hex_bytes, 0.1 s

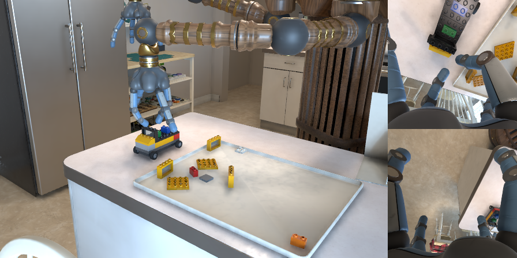R -256 207 1682, 0 100 0, 37 0 -93, 195, tips 0 -110 179, 109 0 179, 0 109 179, -109 0 179. L -134 388 1131, 2 100 0, 84 -2 54, 26, tips 0 22 179, 143 0 160, 0 -23 179, -143 0 160. Base. Camera 1439, 0 35 94, 100 -1 0

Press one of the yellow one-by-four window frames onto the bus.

8008008008008008000008008008008008008008008008008008008007957F68058107FD8E5DE1800800800800800800800800800800800800800800800
